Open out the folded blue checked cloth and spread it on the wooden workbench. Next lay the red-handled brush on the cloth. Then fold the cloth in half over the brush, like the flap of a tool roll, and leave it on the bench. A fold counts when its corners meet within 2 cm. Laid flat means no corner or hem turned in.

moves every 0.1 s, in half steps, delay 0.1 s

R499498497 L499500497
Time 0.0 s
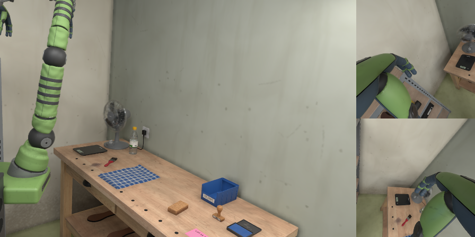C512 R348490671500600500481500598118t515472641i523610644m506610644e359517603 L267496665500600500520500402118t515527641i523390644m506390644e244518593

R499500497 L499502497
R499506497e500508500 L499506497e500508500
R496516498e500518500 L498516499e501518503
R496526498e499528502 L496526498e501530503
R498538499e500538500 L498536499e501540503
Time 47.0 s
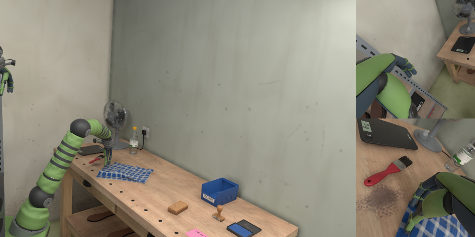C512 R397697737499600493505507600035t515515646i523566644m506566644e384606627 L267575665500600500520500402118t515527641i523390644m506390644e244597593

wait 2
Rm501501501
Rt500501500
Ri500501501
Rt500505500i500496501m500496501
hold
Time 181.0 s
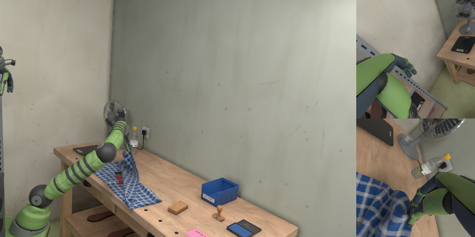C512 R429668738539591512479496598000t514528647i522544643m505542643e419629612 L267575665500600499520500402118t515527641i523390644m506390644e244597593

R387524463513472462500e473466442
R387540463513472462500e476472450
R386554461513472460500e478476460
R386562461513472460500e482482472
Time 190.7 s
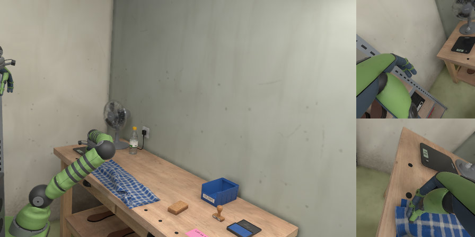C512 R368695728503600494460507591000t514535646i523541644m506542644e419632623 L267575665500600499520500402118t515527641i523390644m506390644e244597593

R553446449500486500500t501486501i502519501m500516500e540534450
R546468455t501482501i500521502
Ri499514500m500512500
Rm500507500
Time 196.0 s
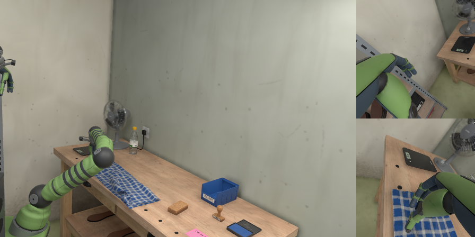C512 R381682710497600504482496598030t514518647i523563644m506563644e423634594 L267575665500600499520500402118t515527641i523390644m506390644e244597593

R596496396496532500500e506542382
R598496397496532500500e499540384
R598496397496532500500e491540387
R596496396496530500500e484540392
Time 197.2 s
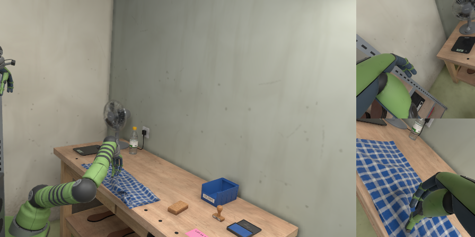C512 R429681659497600499535502594030t514518647i523563644m506563644e413653544 L267575665500600500520500402118t515527641i523390644m506390644e244597593

R595496398496530500500e459518445
R595496398496532500500e460514452
R595496398496532500500e462512457
R597496399496532498500e466510463
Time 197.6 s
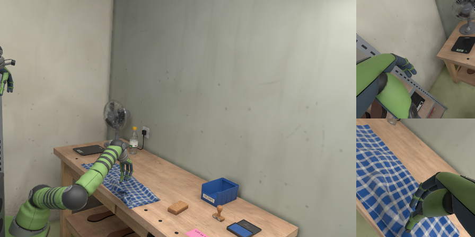C512 R445681642496600498551504586030t514518647i523563644m506563644e406656536 L267575664500600500520500402118t515527641i523390644m506390644e244597593

R595496398496530498500e468506468
R596496396496530498500e472504474
R595496398496530500500e478500481
R587496407496528500500e483500488
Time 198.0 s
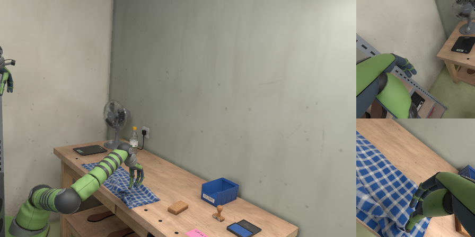C512 R461680625495600497565506576030t514518647i523563644m506563644e402657531 L267575664500600500520500402118t515527641i523390644m506390644e244597593

R574498421496526500500e488498493
R549498448
hold
hold
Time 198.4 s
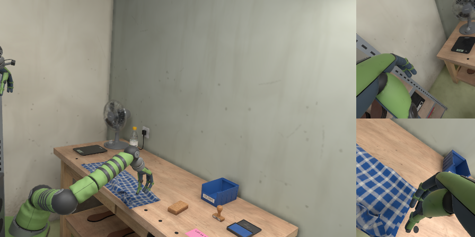C512 R471680614494600496573507568030t514518647i523563644m506563644e400657530 L267575664500600500520500402118t515527641i523390644m506390644e244597593

hold
hold
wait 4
R497498503
hold
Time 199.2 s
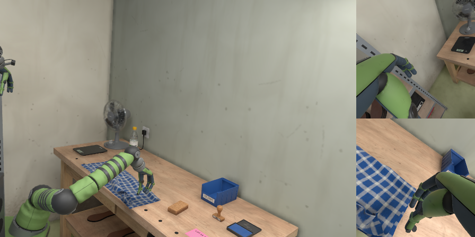C512 R471680614495600495573507568030t514518647i523563644m506563644e400657530 L267575664500600500520500402118t515527641i523390644m506390644e244597593

hold
hold
hold
R482506512500498500500
R463514525500494500500
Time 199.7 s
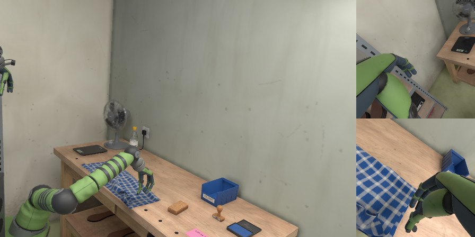C512 R471681615495600495573507568030t514518647i523563644m506563644e400657530 L267575664500600500520500402118t515527641i523390644m506390644e244597593

R443522540500492500500
R433528547501488498500
R434528545500490500500e497508492
R442524538500490500500
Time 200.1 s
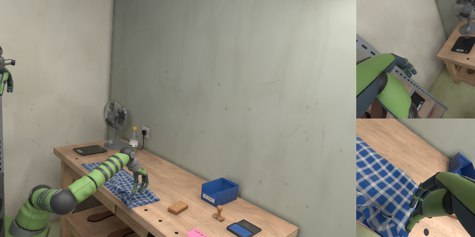C512 R461685621495600495569507572030t514518647i523563644m506563644e399658529 L267575664500600500520500402118t515527641i523390644m506390644e244597593

R460514526
hold
hold
hold
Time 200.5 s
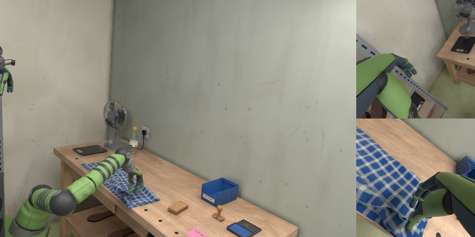C512 R457687625495600495567507574030t514518647i523563644m506563644e399658529 L267575664500600500520500402118t515527641i523390644m506390644e244597593

hold
Rt500497500i500503500m500503500
Rt500491500i500508500m500509500
Rt501486499i500513500m500514500
Rt501488499i500512500
Ri500507500
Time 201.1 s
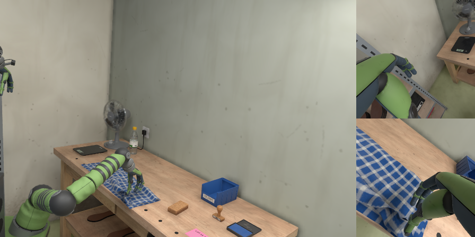C512 R457687625495600495567507574052t515508646i523574644m506575644e399658529 L267575664500600500520500402118t515527641i523390644m506390644e244597593

Rm500502500
R497498501498498499500
R494498504491486505500
R490496509484474511500
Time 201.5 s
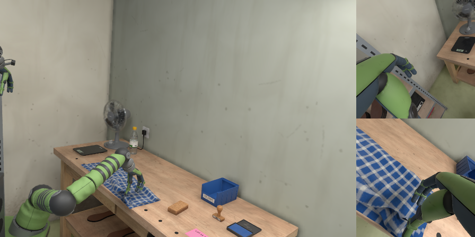C512 R457687625495600495567507574060t515503646i523578644m506578644e399658529 L267575664500600500520500402118t515527641i523390644m506390644e244597593

R488496512479466517500
R488500512477464516500e546490544
R490512509484474512500e535500531
R492526503e519510513
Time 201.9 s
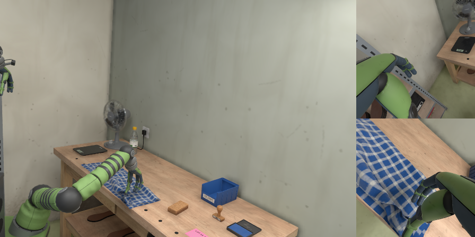C512 R455687626489598482551521583060t515503646i523578644m506578644e406656535 L267575664500600500520500402118t515527641i523390644m506390644e244597593

R495538498e504518495
R492540492
R488528484
R481516474
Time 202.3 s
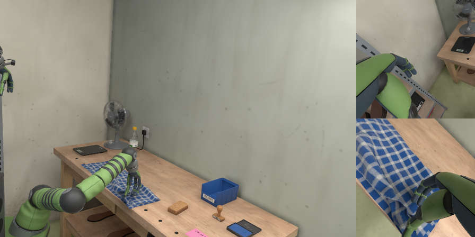C512 R454693625488597479548524585060t515503646i523578644m506578644e406659534 L267575664500600500520500402118t515527641i523390644m506390644e244597593

R475504467
R472498464
R473494462
R475490463
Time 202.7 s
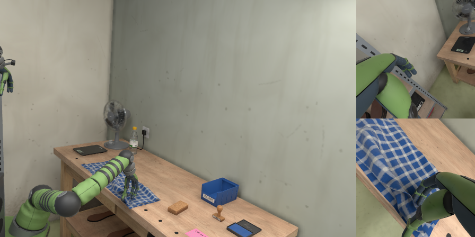C512 R450694620488597480548524585060t515503646i523578644m506578644e401661529 L267575664500600500520500402118t515527641i523390644m506390644e244597593

R479486462e476512476
R481480463
R482478461
R484478462
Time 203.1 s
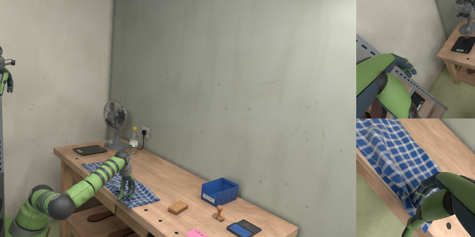C512 R447692614488597480548524585060t515503646i523578644m506578644e397662525 L267575664500600500520500402118t515527641i523390644m506390644e244597593

R485482460
R483486460
R481492459
R481494459e460498478
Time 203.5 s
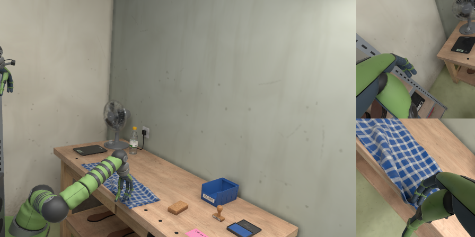C512 R444689607488597480548524585060t515503646i523578644m506578644e392663522 L267575664500600500520500402118t515527641i523390644m506390644e244597593

R482498457e451488478
R483498460e452486481
R486498472
hold
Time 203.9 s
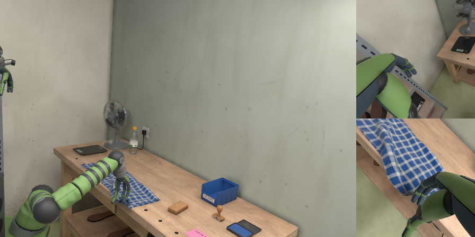C512 R442689600488597480548524584060t515503646i523578644m506578644e384662518 L267575664500600500520500402118t515527641i523390644m506390644e244597593

hold
hold
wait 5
R523492503502510496500t500505500i500495500m500495500
R550484507504520495500t500510501
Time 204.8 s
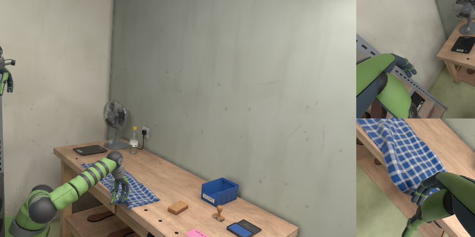C512 R441689599488597480548524584060t515503646i523578644m506578644e384661518 L267575664500600500520500402118t515527641i523390644m506390644e244597593

R574478511508532492500t500505500i500495500m500495500
R585474511510538491500t500505500i500495500m500495500e521474522
R585474511510538491500t500501500i500499500m500499500e521476522
R578476511510536491500t500506501i499496499m500498499e521478522
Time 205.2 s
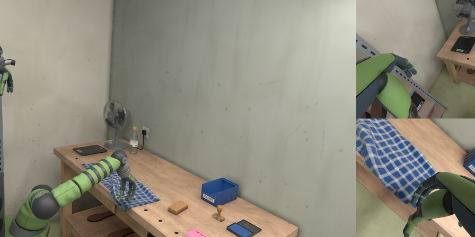C512 R453686601488598486563518576044t515512646i523571644m506571644e387657522 L267575664500600500520500402118t515527641i523390644m506390644e244597593

R553482508507524494500t499501500i500498500m500498500
Rt500505501i500497500m500498500
Rt500509501i500495499m500497500
R500498500t500498499i500499500m500499500
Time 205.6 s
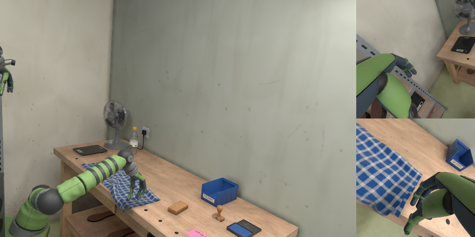C512 R462684602489599491572514567037t515516647i523568644m506569644e389655524 L267575664500600500520500402118t515527641i523390644m506390644e244597593

Rt500495499i500501500
hold
R497498501t500498500
hold
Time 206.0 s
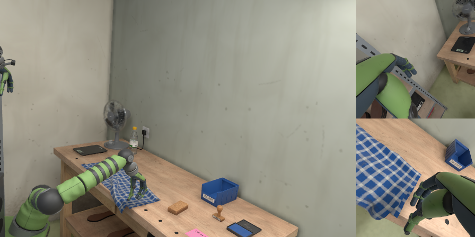C512 R462684602490599491573514567039t515514646i523568643m506568643e389655524 L267575664500600500520500402118t515527641i523390644m506390644e244597593

hold
hold
hold
hold
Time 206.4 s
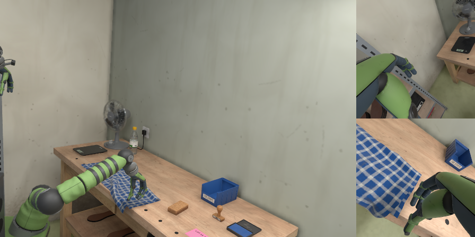C512 R462684602490599491573514567040t515513646i523568643m506568643e389655524 L267575664500600500520500402118t515527641i523390644m506390644e244597593

hold
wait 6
R515502526501502498500t500494499i500506500m500506500
R532506551502506496500t500492499i500508500m500508500
R551510582502508496500e560480548
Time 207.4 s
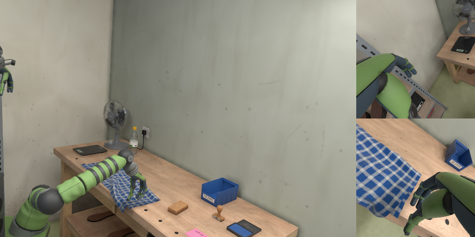C512 R463684604490599491573513567045t515511646i523571643m506571644e391654526 L267575664500600500520500402118t515527641i523390644m506390644e244597593

R562512597502508495500
R569514607504508495500
R572514610505508493500
R570514610505510493500e572480580
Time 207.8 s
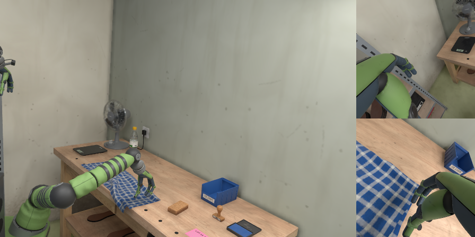C512 R474686619491599493576511564055t515506646i523576643m506576644e403650536 L267575664500600500520500402118t515527641i523390644m506390644e244597593

R566518603503510493500
R553530583
R537544556502504496500
R518548530
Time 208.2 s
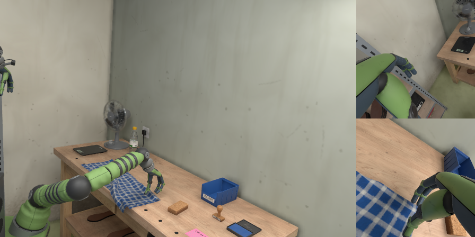C512 R484690636494600495579508560055t515506646i523576643m506576644e412648547 L267575665500600500520500402118t515527641i523390644m506390644e244597593

R506544511
R501528503
hold
hold
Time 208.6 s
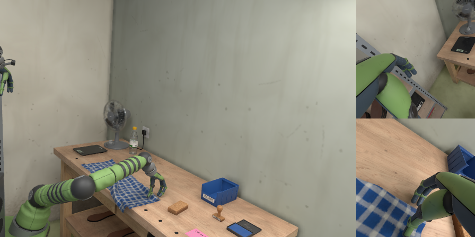C512 R486697638494600495580508560055t515506646i523576643m506576644e413649548 L267575664500600500520500402118t515527641i523390644m506390644e244597593

hold
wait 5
R502498501t500505500i500496500m500495500
R505498502
R507498505t500505500i500496500m500495500
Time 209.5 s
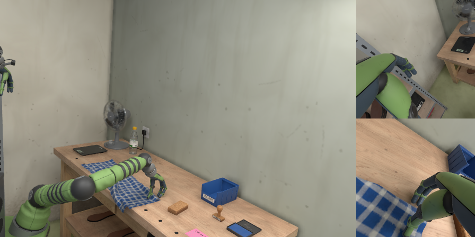C512 R486697638494600496580507560049t515509646i523574643m506573644e414649548 L267575664500600500520500402118t515527641i523390644m506390644e244597593

R506498507t500505500i500496500m500495500e509510504
R504498506t500505500i500496500m500495500e507508503
R505498504t499505500i500496500m500495500
R505498504t499505500i500496500m500495500
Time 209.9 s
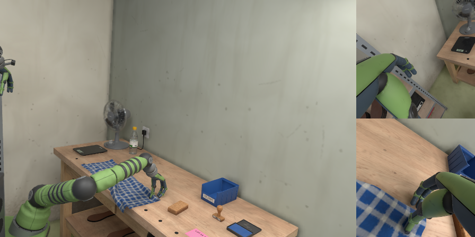C512 R488697639494600496580507560036t515517647i523569643m506567644e415650549 L267575665500600500520500402118t515527641i523390644m506390644e244597593

R505498504t500505500i500496500m500495500
R504498506t500505500i500496500m500495500
R506498507t500505500i500496500m500495500
R506498507t500505500i500496500m500495500
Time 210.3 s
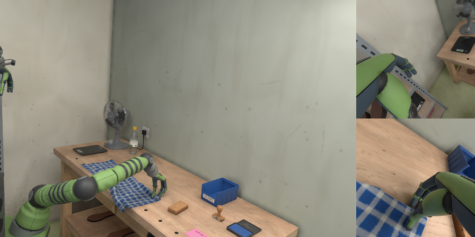C512 R489697639494600496580507560025t515523647i523564643m506561644e416650550 L267575665500600500520500402118t515527641i523390644m506390644e244597593

R505498504t500505500i500496500m500495500
R505498504t500505499i500496500m500495500
R505498504i500496500m500495500
R505498504t500505499i500496500m500495500
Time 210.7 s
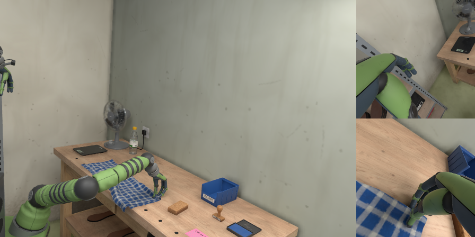C512 R490697640494600496580507560013t515529646i523559643m506554644e416650551 L267575665500600500520500402118t515527641i523390644m506390644e244597593

R505498504t500505499i500496500m500495500
R505498504t500505499i500496500m500495500
R504498506t500505499i500496500m500495500
Rt500505499i500496500m500494499
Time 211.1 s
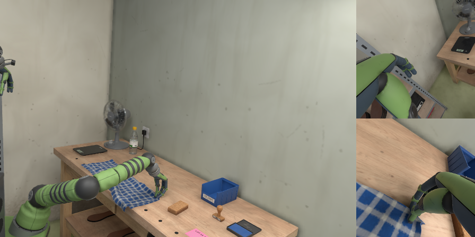C512 R491697641494600496580507560001t515536646i523554644m506549644e417650552 L267575665500600500520500402118t515527641i523390644m506390644e244597593

R501498503t499500500i500495500m500493499
Ri500495500m500498499
Ri500494500
Rt499500500i500494500
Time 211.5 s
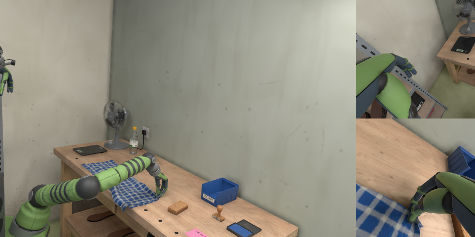C512 R491697641494600496580507560000t515534646i524550644m506548645e417650552 L267575665500600500520500402118t515527641i523390644m506390644e244597593

Ri499493499
Ri499492499
Rt500506500i498496498m500497499
Rt501511499i498494496m500495497
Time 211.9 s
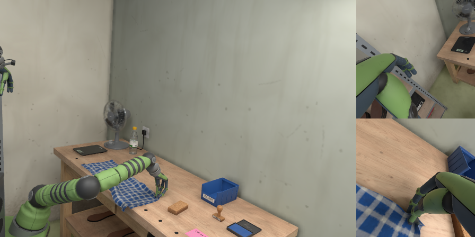C512 R491697641494600496580507560000t515532646i524545645m506548644e417650552 L267575665500600500520500402118t515527641i523390644m506390644e244597593

Rt501515499i497493495m500495497
hold
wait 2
R509494509
R519492517
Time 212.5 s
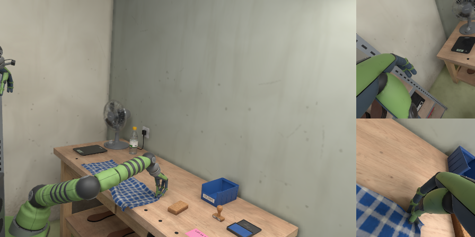C512 R491697641494600496580507560000t514534646i523546644m507548644e418650553 L267575665500600500520500402118t515527641i523390644m506390644e244597593

R526492525
R530494526
R532496527
R532496527501500498500e525512533
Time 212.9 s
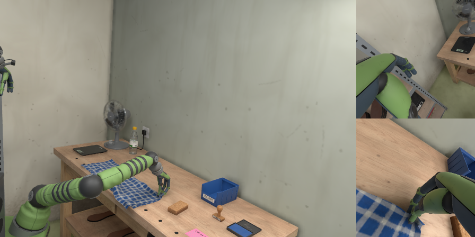C512 R496697645494600496580508560000t514534646i523546644m507548644e421650558 L267575665500600500520500402118t515527641i523390644m506390644e244597593

R533498525
R529498524
R521498518
hold
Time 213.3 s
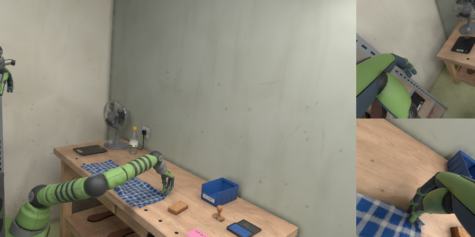C512 R501697649494600496580507560000t514534646i523546644m507548644e425652563 L267575665500600500520500402118t515527641i523390644m506390644e244597593

hold
hold
hold
R502498501t501511500i499494497m499496498
R505498504t501499501i500504499m499505499
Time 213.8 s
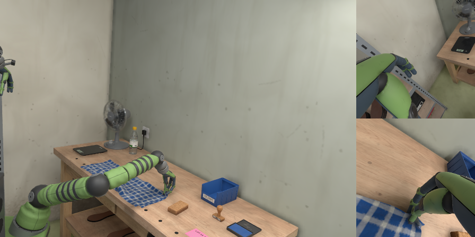C512 R502697650495600496580507560000t514534646i523546644m507548644e425652564 L267575665500600500520500402118t515527641i523390644m506390644e244597593

R508498508t501487501i500515499m500513499
R509498509t501482500i500518499m500516499
R509498509t500484499i500515500m500513500
R508498508
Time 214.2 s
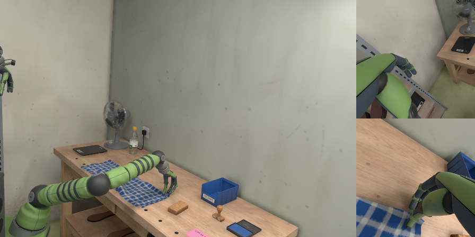C512 R504697652495600496580507560031t515518647i523564643m506564643e426653566 L267575665500600500520500402118t515527641i523390644m506390644e244597593

R508498508t500497500
R509496509
R509496509t500499500
R508498508
